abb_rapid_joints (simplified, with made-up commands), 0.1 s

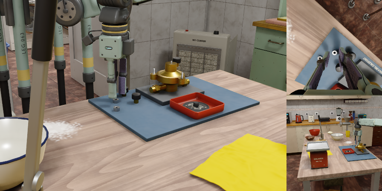R joints -46 106 85 118 73 87 75, 634 -110 47, -1 0 -100, -55 84 1, 27. Torso joints 501. Camera 1341 -631 371, -70 61 -36, 65 76 2
MoveAbsJ [-45.5,106.1,85.4,117.5,73.4,86.8,74.7], v10, fine, tool0;
g_MoveTo 27.0;
Set_torso [500.5];

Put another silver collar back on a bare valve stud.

MoveAbsJ [-45.7,106.1,85.3,117.8,73.6,86.6,74.6], v20, fine, tool0;
g_MoveTo 26.4;
